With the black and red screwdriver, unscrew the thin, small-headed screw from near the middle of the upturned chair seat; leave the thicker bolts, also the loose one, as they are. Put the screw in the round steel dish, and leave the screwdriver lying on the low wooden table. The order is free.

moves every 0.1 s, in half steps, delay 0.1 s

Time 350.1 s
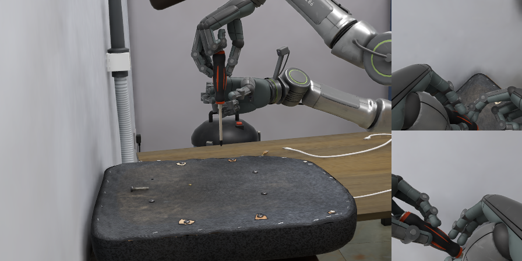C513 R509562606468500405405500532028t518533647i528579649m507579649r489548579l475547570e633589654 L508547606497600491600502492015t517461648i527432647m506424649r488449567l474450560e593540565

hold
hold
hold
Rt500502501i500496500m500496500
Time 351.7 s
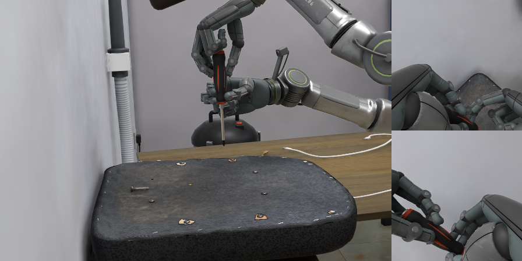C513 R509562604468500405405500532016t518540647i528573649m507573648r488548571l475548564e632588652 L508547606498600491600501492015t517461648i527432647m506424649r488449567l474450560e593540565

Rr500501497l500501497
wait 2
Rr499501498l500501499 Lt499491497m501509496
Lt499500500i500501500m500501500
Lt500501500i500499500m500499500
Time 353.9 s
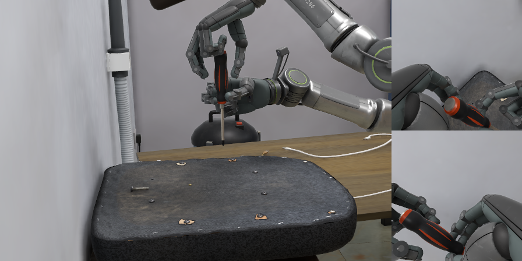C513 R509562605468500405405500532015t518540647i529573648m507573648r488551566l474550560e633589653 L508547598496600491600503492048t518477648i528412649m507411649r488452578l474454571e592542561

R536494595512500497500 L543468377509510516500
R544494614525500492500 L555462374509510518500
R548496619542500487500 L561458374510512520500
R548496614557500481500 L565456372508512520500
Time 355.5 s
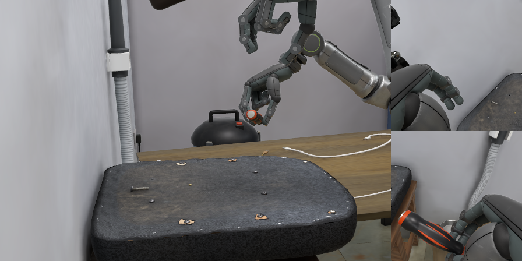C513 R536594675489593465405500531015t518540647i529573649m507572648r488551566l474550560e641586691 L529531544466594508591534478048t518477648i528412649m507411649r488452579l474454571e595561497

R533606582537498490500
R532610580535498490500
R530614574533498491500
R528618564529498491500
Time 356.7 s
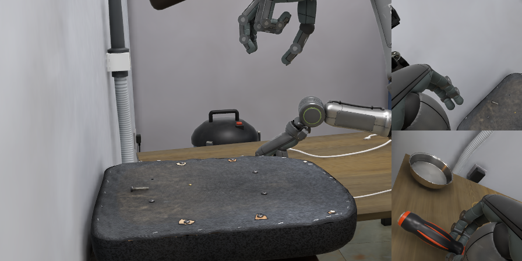C513 R546648700500600500404500528015t518540647i529573649m507572648r488551566l474550560e656600687 L529531544467594508591534478048t518477648i528412649m507411649r488452579l474454571e595561497

hold
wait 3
R499496498
R497496499
hold
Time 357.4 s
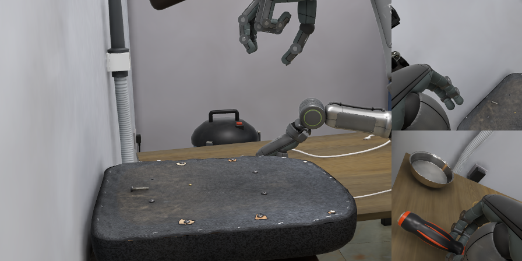C513 R546649700500600500404500528015t518540647i529573649m507572648r488551566l474550560e656600686 L529531544467594508591534478048t518477648i528412649m507411649r488452579l474454571e595561497

R500496500
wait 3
R498502501
R496506501
R492508501
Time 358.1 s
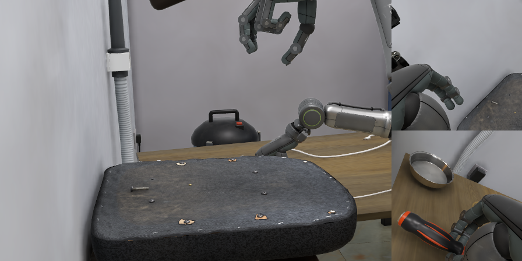C513 R545649700500600500404500528015t518540647i529573649m507572648r488551566l474550560e656600686 L529531544467594508591534478048t518477648i528412649m507411649r488452579l474454571e595561497

R494508500
R494508500
R494508500
R492508501
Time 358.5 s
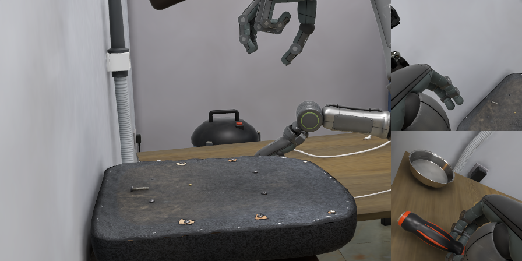C513 R544651700500600500404500528015t518540647i529573649m507572648r488551566l474550560e655599686 L529531544467594508591534478048t518477648i528412649m507411649r488452579l474454571e595561497

R492508501
R494508500
R497508499
R500508500
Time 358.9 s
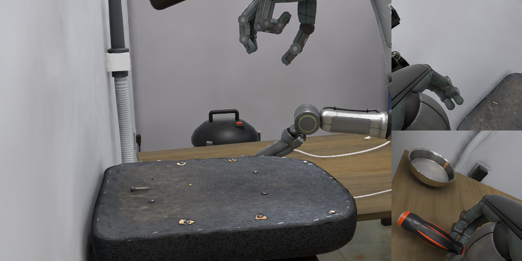C513 R542653700500600500404500528015t518540647i529573649m507572648r488551566l474550560e653598686 L529531544467594508591534478048t518477648i528412649m507411649r488452579l474454571e595561497

R502510499
R502510499
R502510499
R500510500
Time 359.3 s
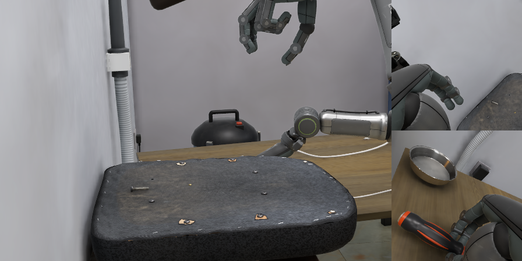C513 R542655700500600500404500528015t518540647i529573649m507572648r488551566l474550560e653599685 L529531544467594508591534478048t518477648i528412649m507411649r488452579l474454571e595561497

R501510502
R502510499
R502510499
R502510499
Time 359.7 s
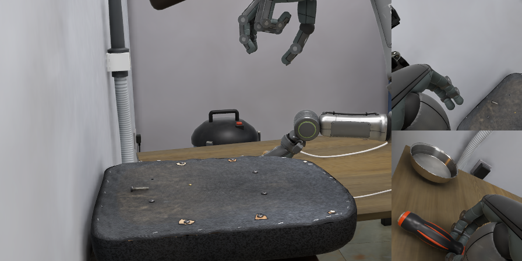C513 R542657700500600500404500528015t518540647i529573649m507572648r488551566l474550560e653598685 L529531544467594508591534478048t518477648i528412649m507411649r488452579l474454571e595561497

R501510502
R500508500
R502508499
R502508499
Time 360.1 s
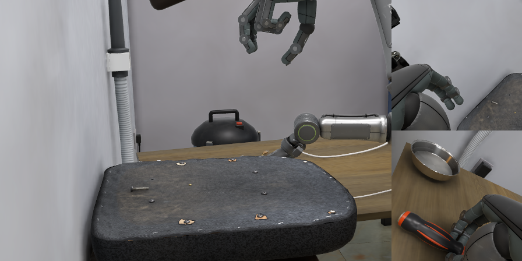C513 R542660701500600500404500528015t518540647i529573649m507572648r488551566l474550560e652598684 L529531544467594508591534478048t518477648i528412649m507411649r488452579l474454571e595561497

R503510501
R502512499
R502498499
hold
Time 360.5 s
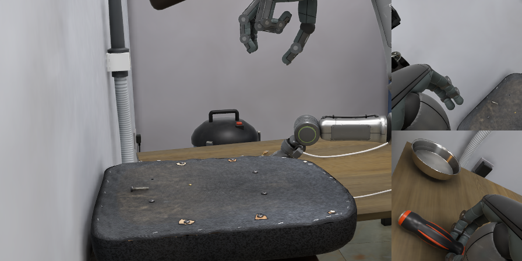C513 R542661700500600500404500528015t517540647i529572648m507572648r488551566l474550560e652598684 L530530544466594508591535478048t518477648i528412649m507411649r488452579l474454571e595561497

Rt504520494
hold
hold
hold
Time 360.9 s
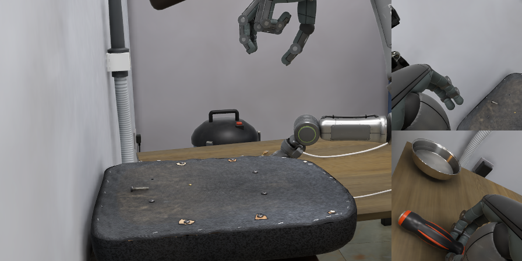C513 R542660700500600500404500528015t518540647i529573648m507572648r488551566l474550560e652598684 L529531544467594508591534478048t518477648i528412649m507411649r488452579l474454571e595561497

Rt503515495i498492498m500493497
Rt501505498i499497499m500497499
R502496499t500499500i500501500m500501500
hold
Ri500501500m500501500
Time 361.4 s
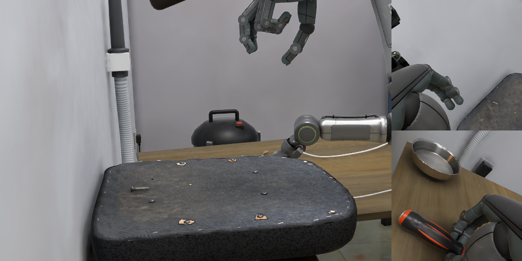C513 R542660700500600500404500528017t518538647i528573649m507573649r488551566l474550560e652599684 L529531544467594508591534478048t518477648i528412649m507411649r488452579l474454571e595561497

Rt500499500i500501500m500501500
Rt500498500i500503500m500503500
Rt500492500i500507500m500508500r500498503l501498502
Rt500489500i500510500m500510500r500499505l500499504
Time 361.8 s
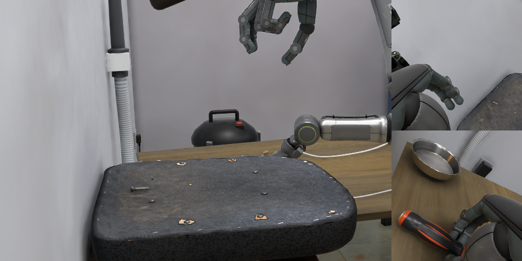C513 R542660700500600500404500528022t518536647i529576649m507576649r488551566l474550560e652599684 L529531544467594508591534478048t518477648i528412649m507411649r488452579l474454571e595561497

Rt500490500i500509500m500509500r500498508l501497505
Rl501499506
Rr500500504l500500504
Rr500500502l500500504
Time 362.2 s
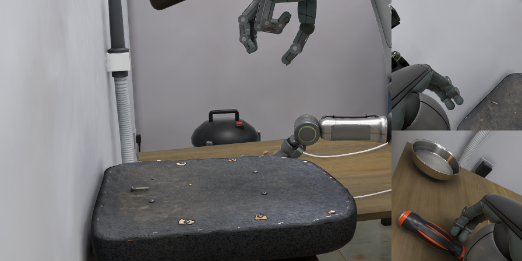C513 R542660700500600500404500528043t517526647i529586649m507586649r488549574l475547567e652599684 L529531544467594508591534478048t518477648i528412649m507411649r488452579l474454571e595561497

Rr500500502
Rr500500502l501499503
Rr500500502
Rr500499502
R503488501
R503474501
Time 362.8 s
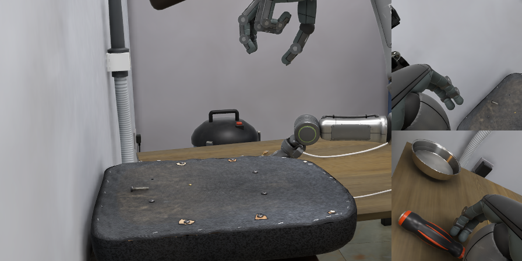C513 R542660700500600500404500528043t517525647i529586649m507586649r488549578l475546571e652599684 L529531544467594508591534478048t518477648i528412649m507411649r488452579l474454571e595561497

R500448500
R499422496
R492390490500500506500
R489370483502500510500
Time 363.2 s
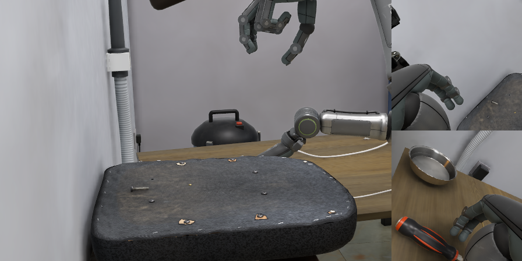C513 R542653700500600500404500528044t517525647i529586649m507586649r488548578l475546571e653598685 L529531544467594508591534478048t518477648i528412649m507411649r488452579l474454571e595561497

R485374480503500512500
R485394480503500512500
R487422484501500508500
R491446489500500506500
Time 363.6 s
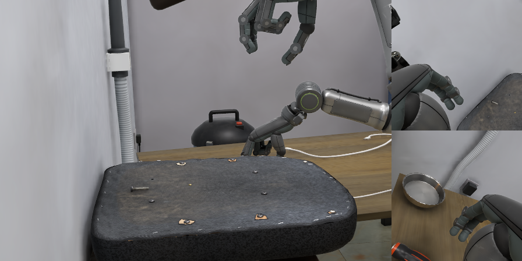C513 R540632698493600502404493528044t517525647i529586649m507586649r488548578l475546571e652598687 L529531544467594508591534478048t518477648i528412649m507411649r488452579l474454571e595561497

R495468493
hold
hold
hold
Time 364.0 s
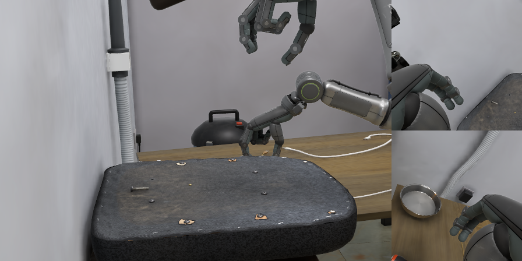C513 R538626696490600502405490528044t517525647i529586649m507586649r488548578l475546571e651597687 L529531544467594508591534478048t518477648i528412649m507411649r488452579l474454571e595561497

Rt500500501
Rt500496502i498506502m500496498
Rt500485503i496518503m499480485
Rt500472501i493527501m499466461
Rt501472499i493526499m500472450
Rt501477496i493520496m501487458
